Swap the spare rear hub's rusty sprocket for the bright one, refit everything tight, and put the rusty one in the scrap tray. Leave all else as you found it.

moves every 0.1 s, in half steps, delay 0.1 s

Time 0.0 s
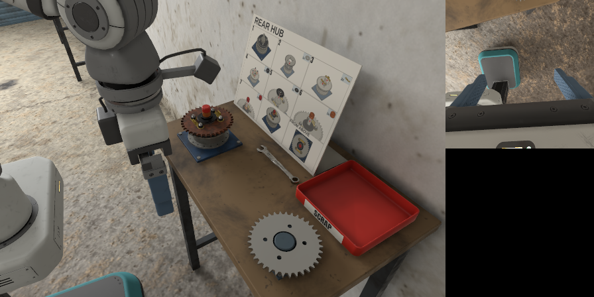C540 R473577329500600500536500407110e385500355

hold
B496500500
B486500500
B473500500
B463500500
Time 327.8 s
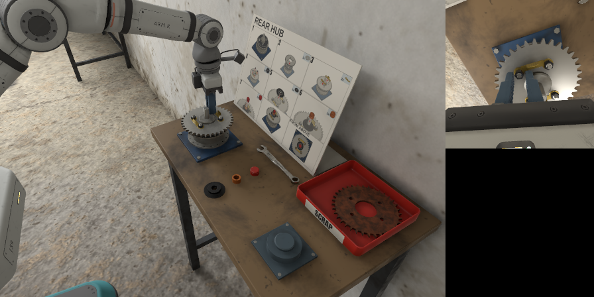C540 R486628448500600500536500407019e413542398

R498498504500594500500
R501500504500620500500
R501498504500624500500
R502498503499626498495
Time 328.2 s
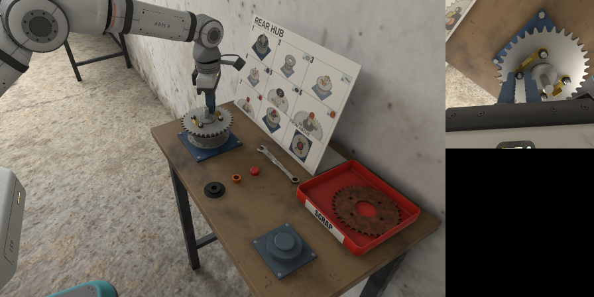C540 R486628449500600500473500404014e413543398

R502498503499626498500
R504498502500624500500
R504498502500624500500
R506498501500624500500
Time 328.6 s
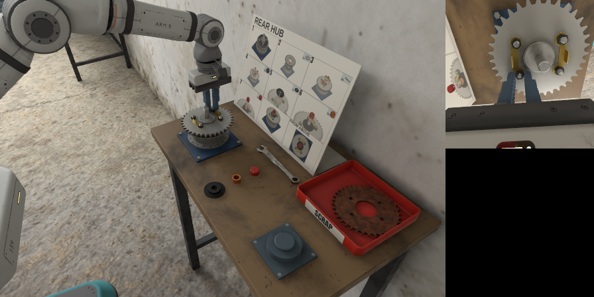C540 R487628450500600500404500472014e413544399

R504498499500598500500
R503498500500550500500
hold
hold
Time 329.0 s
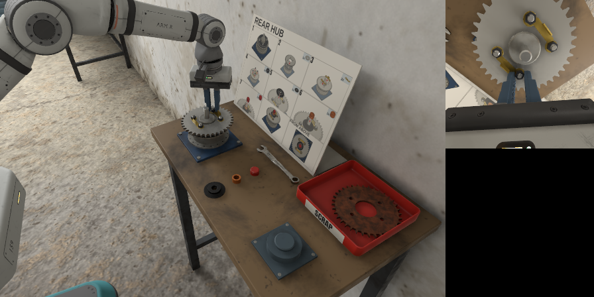C540 R487628450500600500401500517014e414544399

R497498500500452500510
R497498500500406500505
R496498498500384500500
R496500498500384500500
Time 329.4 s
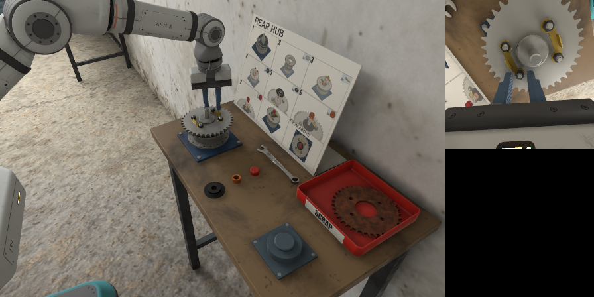C540 R487628450500600500403500474019e413544399

R495500496500382500500
R495500496500378500500
R496500495500378500500
R498500497500398500490
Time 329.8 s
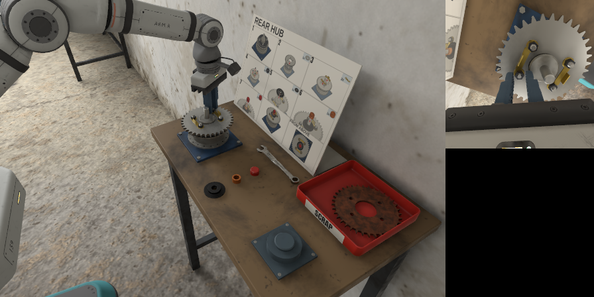C540 R486628449500600500466500406019e413543399

R500500500500476500500
R502500503500562500500
R502498503500606500500
R502498503500616500500
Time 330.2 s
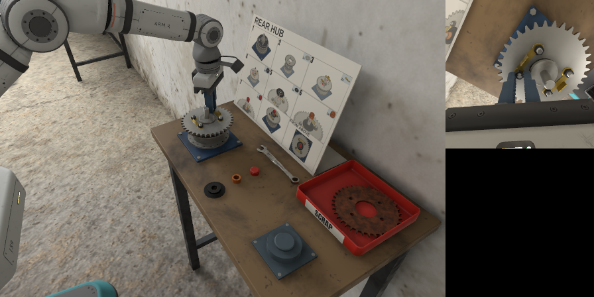C540 R486628449500600500447500415013e413543399

R504498502500620500500
R504498502500620500500
R504498502500618500500
R506498501500602500510
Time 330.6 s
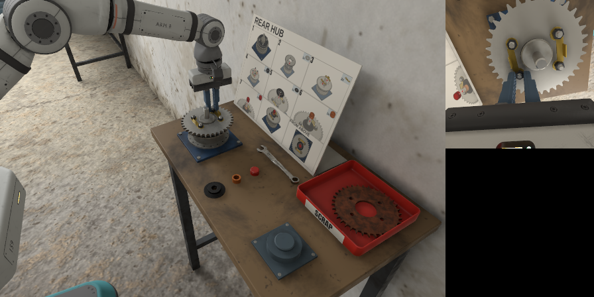C540 R487628450500600500401500484012e413544399

R500498500500522500506
R497498500500434500500
R494500499500388500500
R496500498500378500500
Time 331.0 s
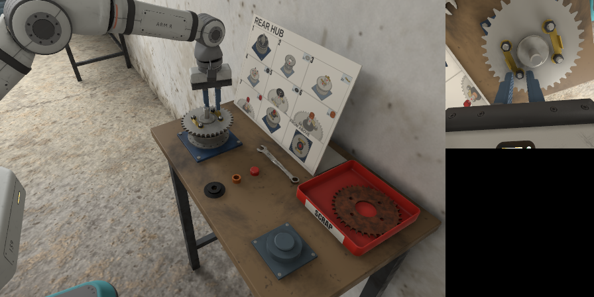C540 R487628450500600500408500461018e413544399

R495500496500376500500
R496500495500374500500
R496500495500376500500
R499500496501376502500
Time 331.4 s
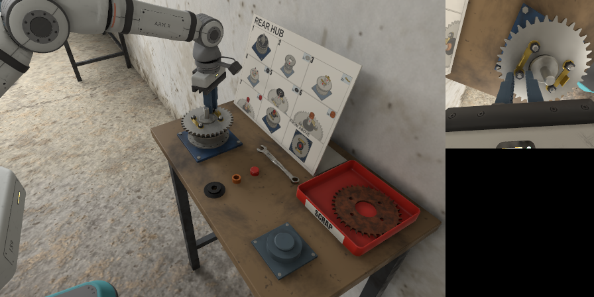C540 R486628449500600500462500407018e413543399

R499498496501376502500
R501500494500392500491
R500500497500474500500
R500498503500566500500
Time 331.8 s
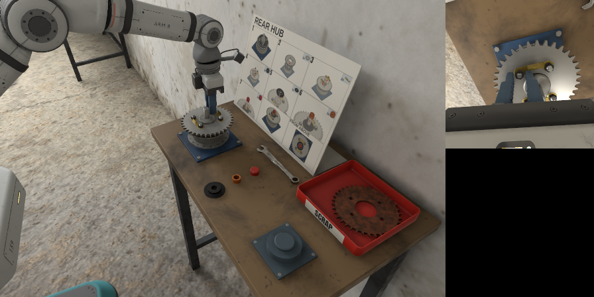C540 R486628448500600500534500406018e413542398

R501500504500614500500
R501500504500624500500
R501500504500624500500
R502498503499624498497
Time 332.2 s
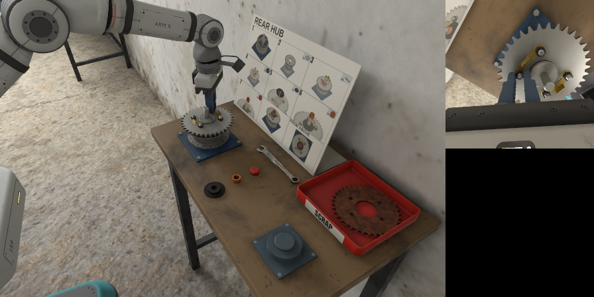C540 R486628449500600500451500413013e413543399

R502498503499624498497
R504498502500624500497
R504498502500624500505
R504498502500608500510
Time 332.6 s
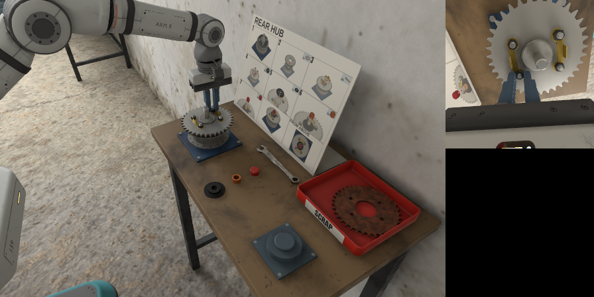C540 R487628450500600500401500483012e413544399

R501498502500526500506
R498498501502434499500
R497498500502386499500
R495500496500376500500
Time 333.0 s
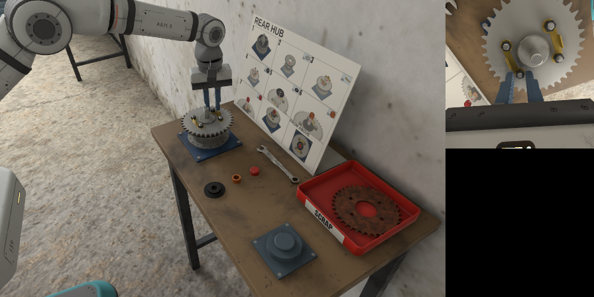C540 R487628450500600500404500472018e413544399

R495500496500376500500
R495500496500376500500
R496500495500376500500
R498500494500376500500
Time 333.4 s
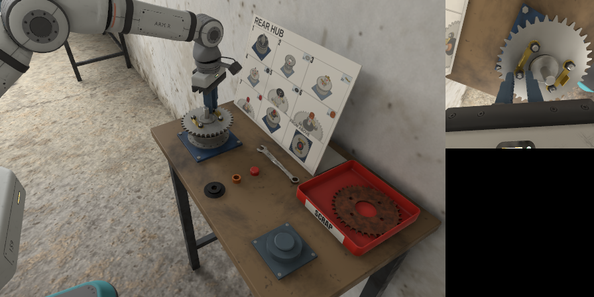C540 R486628449500600500472500404018e413543399

R501498494500376500500
R502498496501392502491
R500500500500474500500
R500500503500564500500
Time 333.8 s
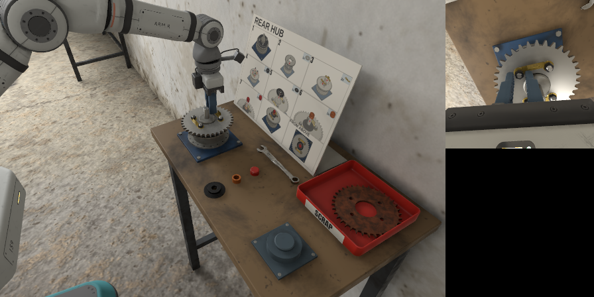C540 R486628448500600500533500406014e413542398

R498500504500614500500
R501500504500624500500
R501498504500624500500
R502498503500624500497
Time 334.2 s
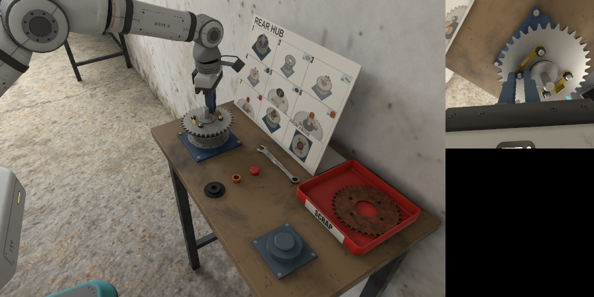C540 R486628449500600500462500408012e413543399

R502498503500624500497
R504498502499624498497
R504498502500624500505
R504498502500608500510
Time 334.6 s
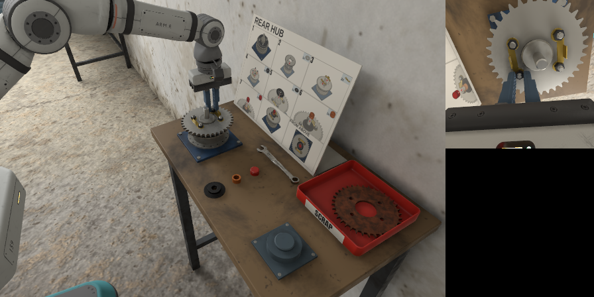C540 R487628450500600500402500483012e413544399

R501498502500526500506
R497500500500436500500
R495500496500386500500
R495500496500376500500
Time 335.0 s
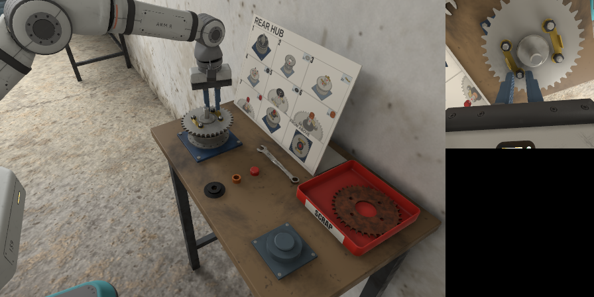C540 R487628450500600500404500472018e413544399

R496500498500376500500
R496500498500376500500
R496498495500376500500
R498498494501376502500
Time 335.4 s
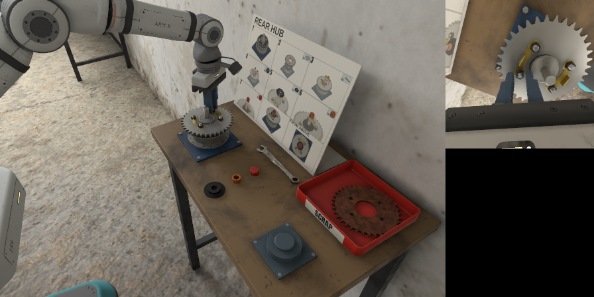C540 R486628449500600500462500408018e413543399

R501500494501376502500
R502500496500392500491
R499500498500474500500
R500500503500564500500
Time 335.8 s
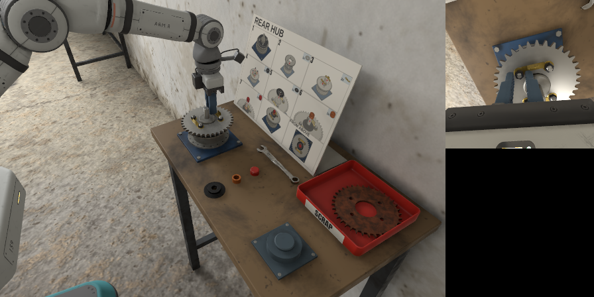C540 R486628448500600500533500406014e413542398

R501500504500614500500
R501500504499624498500
R502500503499624498500
R502498503500624500500
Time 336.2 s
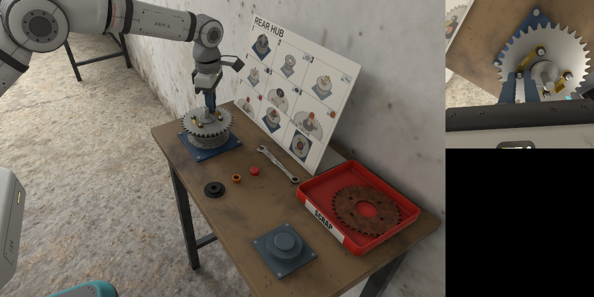C540 R486628449500600500462500408012e413543399

R504498502500624500500
R504498502500624500500
R506498501499624498500
R506498501499618498500
